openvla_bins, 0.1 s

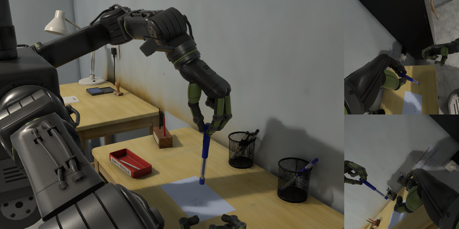R 72 193 699, 2 -43 90, 100 -7 -5, 25, tips 16 19 106, 17 75 107, 7 43 74, -10 41 66, -21 39 60. L 71 26 759, -2 94 33, -87 -17 45, 4, tips 15 -38 123, 24 -57 125, 5 -57 124, -10 -43 56, -22 -42 51. Base. Camera 564, -2 -94 -33

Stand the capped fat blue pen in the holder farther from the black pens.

128 128 128 128 128 128 67 128 128 128 128 128 128 128 128 128 128 128 128 128 128 128 142 125 140 128 121 122 0 128 128 128 128 128 128 128 128 128 128 128 128 128 128 128 128 128 128
